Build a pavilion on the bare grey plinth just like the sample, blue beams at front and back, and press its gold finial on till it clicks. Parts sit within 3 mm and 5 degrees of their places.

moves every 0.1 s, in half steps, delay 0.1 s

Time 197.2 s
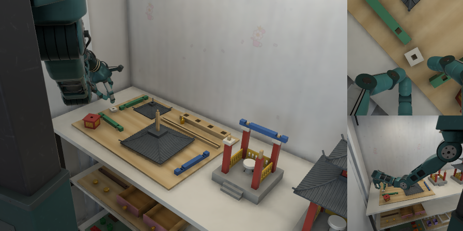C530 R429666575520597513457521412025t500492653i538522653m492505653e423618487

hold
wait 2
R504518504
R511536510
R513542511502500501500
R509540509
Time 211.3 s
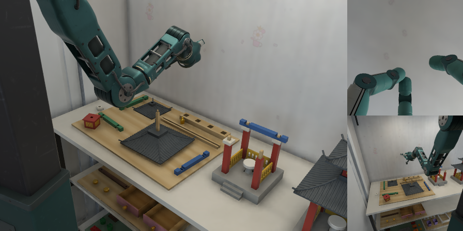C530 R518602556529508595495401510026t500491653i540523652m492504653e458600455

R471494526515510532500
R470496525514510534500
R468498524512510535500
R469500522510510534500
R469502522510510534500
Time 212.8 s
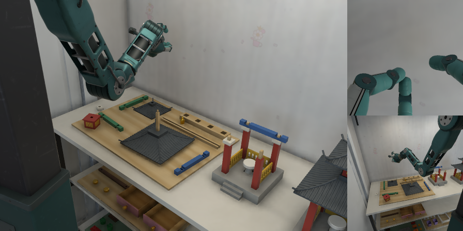C530 R488606573542529586582446479026t500491653i540523652m492504653e451599463

R453514514497506537500
R449516512495506538500
R449516512495504538500
R447516512495504538500
R446514509493504537500
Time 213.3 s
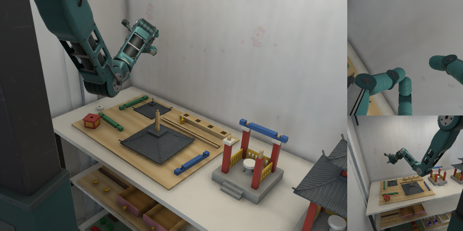C530 R474611577533546582594477475026t500491653i540523652m492504653e449598466

R445514508491504536500
R443514507490504538500
R441512506490504538500
R439512505489502535500
R438512503487502536500
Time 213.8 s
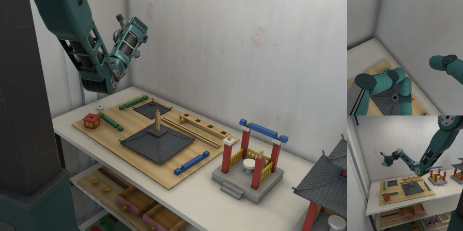C530 R460615578519561577596504472026t500491653i540523652m492504653e447597468

R439510501487502536500
R437508500487500536500
R437506500485500535500
R436504497483500534500
R437504495483500534500
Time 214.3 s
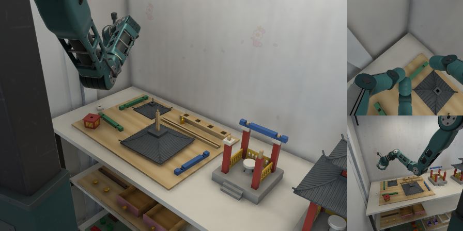C530 R440618578495575566589533468026t500491653i540523652m492504653e444596472

R434504494481498533500
R437502493481498533500
R437502491481498533500
R440504490480498530500
R453506492484498523500
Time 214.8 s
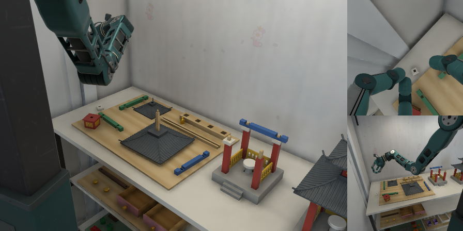C530 R422619575471581551576552461026t500491653i540523652m492504653e442594475

R467510495489500517500
R482508496493500510500
hold
hold
hold
R502502501
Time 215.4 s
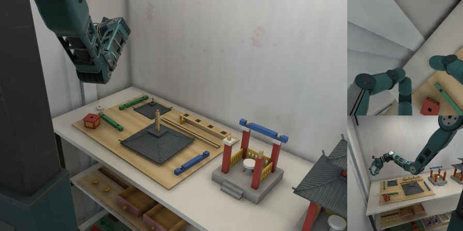C530 R417620574464581546572556458026t500491653i540523652m492504653e441594476

R500510500e500510500
R500522500e500524500
R500534500e500536500
R500544500e501542498
R500552500e501544498
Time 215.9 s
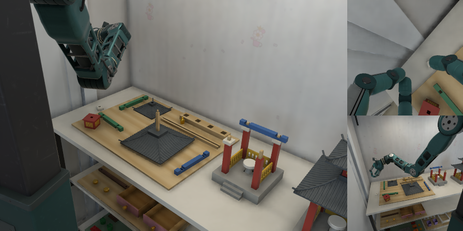C530 R417628574464581546572556458026t500491653i540523652m492504653e441600476

R500550500e501544498
R500546500e501542498
R500540500e500540500
R500540500e500540500
R502540501e500542500
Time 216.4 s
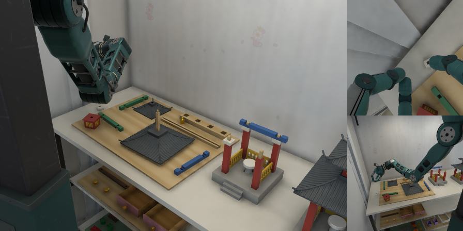C530 R417640574464581546572556458026t500491653i540523652m492504653e441612475

R502542501e500544500
R500542500e500544500
R500540500e500542500
R500540500e500542500
R500540500e500542500
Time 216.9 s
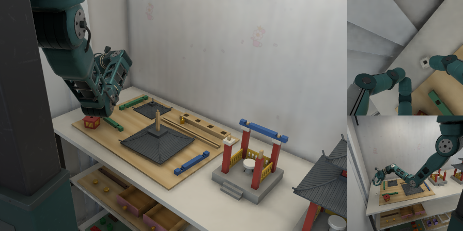C530 R417652574464581546572556458026t500491653i540523652m492504653e441624476

R500542500e500542500
R500542500e500542500
R500542500e501542498
R500538500e500542500
R500530500e500542500
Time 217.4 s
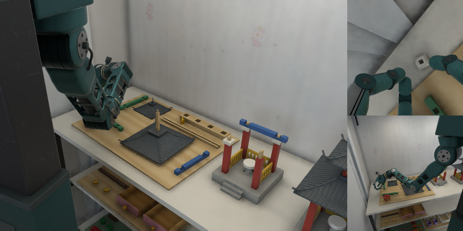C530 R417663574464581546572556458026t500491653i540523652m492504653e441635476

R500518500e500528500
hold
hold
hold
hold
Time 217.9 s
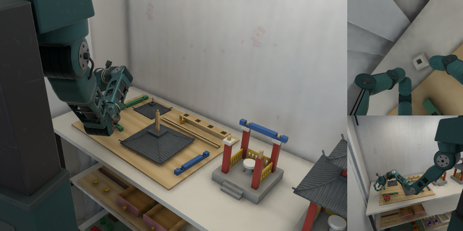C530 R417665574464581546572556458026t500491653i540523652m492504653e441638476

R496514503505504503500
R490526506511508505500
R485536508516512508500
R484542510518516509500
R489540508515514505500
